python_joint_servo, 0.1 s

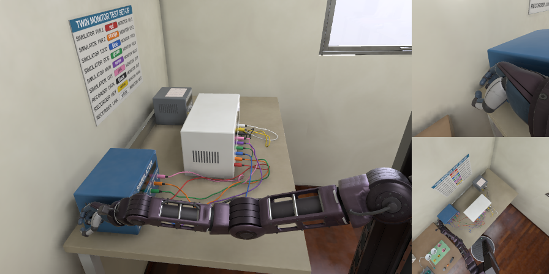R joints 17 61 50 42 -3 -38 86, 284 -861 87, 62 -54 -58, -60 -80 10, 7, tips 14 25 90, 15 53 92, 5 37 62, -9 33 56, -18 33 50. Torso joints 574. Base. Camera 627 -306 666, -78 -37 -49, -41 91 -4
arm.servo_j([0.295, 1.061, 0.871, 0.739, -0.061, -0.672, 1.509])
arm.gripper.move(0.007)
arm.move_thumb(0.014, 0.025, 0.090)
arm.move_index(0.015, 0.053, 0.092)
arm.move_middle(0.005, 0.037, 0.062)
arm.move_ring(-0.009, 0.033, 0.056)
arm.move_little(-0.018, 0.033, 0.050)
torso.move(0.574)
base.move(0.000, 0.000, 0.000)

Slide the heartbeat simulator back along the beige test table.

arm.servo_j([0.212, 1.079, 0.946, 0.735, 0.089, -0.646, 1.383])
arm.move_thumb(0.014, 0.026, 0.090)
arm.move_index(0.014, 0.053, 0.091)
arm.move_ring(-0.009, 0.033, 0.055)
arm.move_little(-0.018, 0.034, 0.049)
base.move(0.000, 0.000, -0.001)
